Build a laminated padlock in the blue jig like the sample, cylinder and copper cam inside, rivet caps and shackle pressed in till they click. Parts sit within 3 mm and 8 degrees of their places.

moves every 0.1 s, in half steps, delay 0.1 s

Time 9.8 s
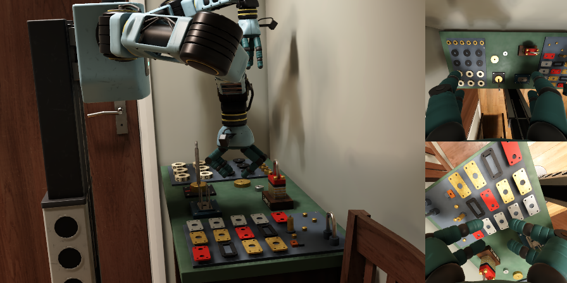C512 R508594552500600500404500528033t519476609i519524609m481524609r481476609e498509482 L525529658500600500516500401112t519566631i519434631m481434631r481566631e467487706

R464578471500462500500
R466578472500460500500
R466576474500460500500
R469574476500462500500e490534499
R471568480500468500500
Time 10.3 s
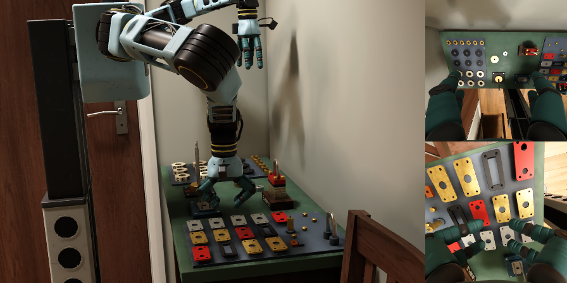C512 R502611547500600500400500500033t519476609i519524609m481524609r481476609e497515482 L525529658500600500516500401112t519566631i519434631m481434631r481566631e467487706

R477562481500474498500
R484548486502482498500
R491532491
R496516497
hold
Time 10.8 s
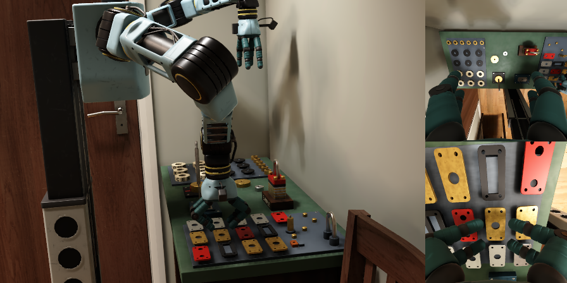C512 R499620544500600500401500488033t519476609i519524609m481524609r481476609e496520482 L525529658500600500516500401112t519566631i519434631m481434631r481566631e467487706

R498502500
hold
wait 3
R500510502
R500520502498500500500
R500526502
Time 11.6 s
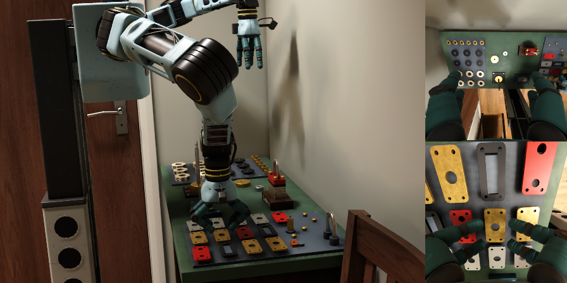C512 R499621544500600500401500488033t519476609i519524609m481524609r481476609e496520483 L525529658500600500516500401112t519566631i519434631m481434631r481566631e467487706

R500526502
hold
hold
hold
hold
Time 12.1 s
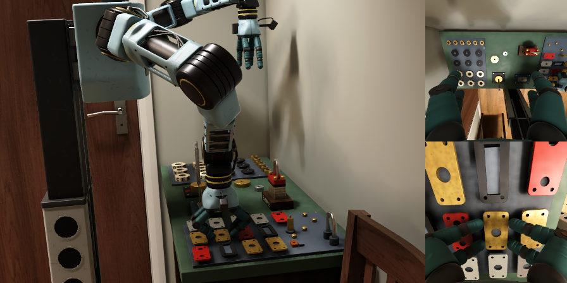C512 R499625544500600500401500488033t519476609i519524609m481524609r481476609e497522485 L525529658500600500516500401112t519566631i519434631m481434631r481566631e467487706

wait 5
Rt500505500i500495500m500495500r500505500
hold
Rt500505500i500495500m500495500r500505500
Rt500500499i500499499m500499499r500501499
Rt500503499i500495498m500495498r500505498
R498502498t500504498i500494497m500494497r500506497
R496494501i500493497m500493497r500507497
R496484503t500505497i500493496m500493496r500507496
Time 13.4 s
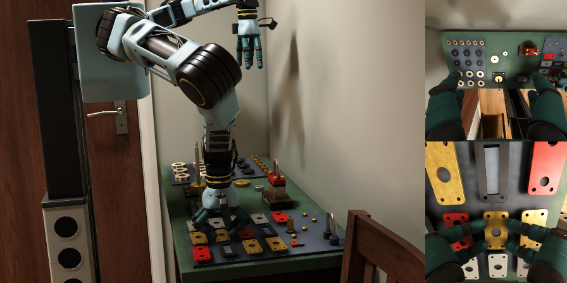C512 R499625544500600500401500488024t519480609i519520609m481520609r481480609e497522485 L525529658500600500516500401112t519566631i519434631m481434631r481566631e467487706

R492470519i500492495m500492495r500508495
R488458546t500506497i500491495m500491495r500509495
R480452577500498500500
R475454602
R471456617
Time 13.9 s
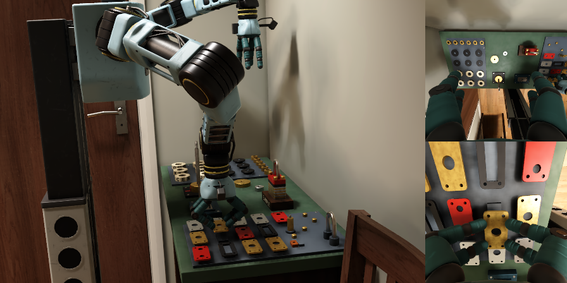C512 R498619550500600500401500488024t519480609i519520609m481520609r481480609e499522487 L525529658500600500516500401112t519566631i519434631m481434631r481566631e467487706

R470460623500498500500
R468460623e551524608
R468462623502496500500
R468462623
R470462623
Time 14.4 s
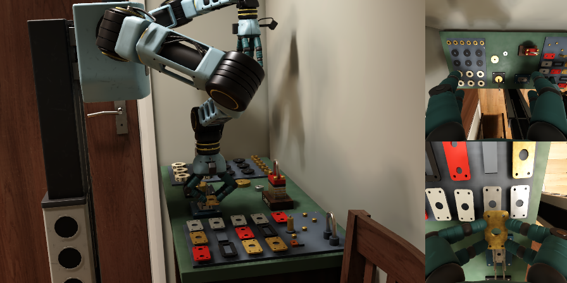C512 R492611575500600499401500486024t519480609i519520609m481520609r481480609e510528507 L525529658500600500516500401112t519566631i519434631m481434631r481566631e467487706

R471464615
R473472602500498502500
R478484580
R485496554502498500500
R490502532
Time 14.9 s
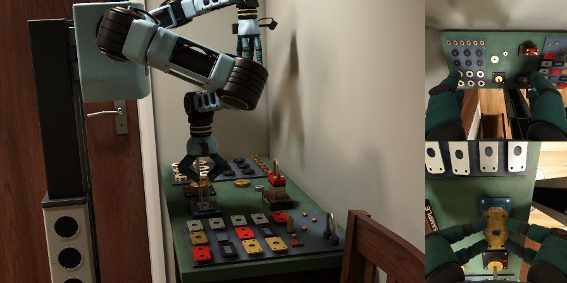C512 R487605599500600499401499485024t519480609i519520609m481520609r481480609e513532531 L525529658500600500516500401112t519566631i519434631m481434631r481566631e467487706

hold
hold
hold
hold
hold
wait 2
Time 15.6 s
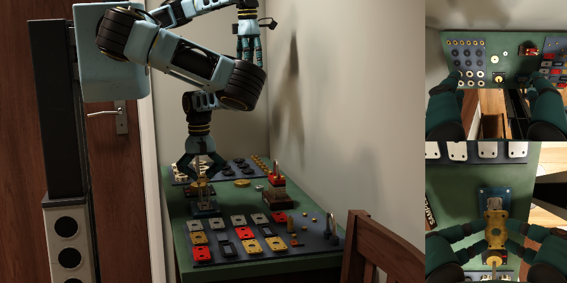C512 R486605602500600500401500484024t519480609i519520609m481520609r481480609e513532533 L525529658500600500516500401112t519566631i519434631m481434631r481566631e467487706

hold
hold
R499500496
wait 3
R501510494
R503522492
R505530489
R503534492
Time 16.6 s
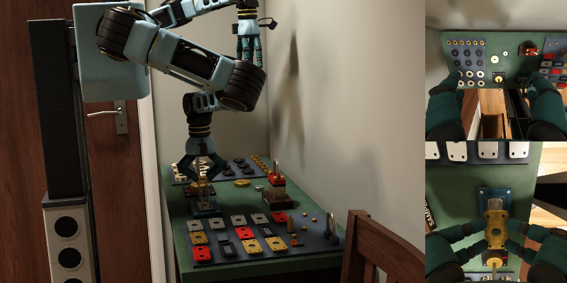C512 R487608601500600500401500484024t519480609i519520609m481520609r481480609e513533532 L525529658500600500516500401112t519566631i519434631m481434631r481566631e467487706

R501540494
R499550496
R499560496
R500564498
R498556498
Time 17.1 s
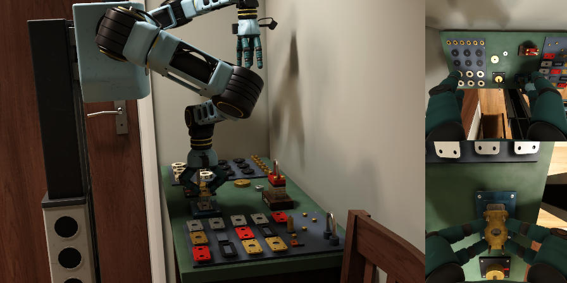C512 R487618601500600500401500484024t519480609i519520609m481520609r481480609e510538533 L525529658500600500516500401112t519566631i519434631m481434631r481566631e467487706

R497542496
hold
R497510496
hold
hold
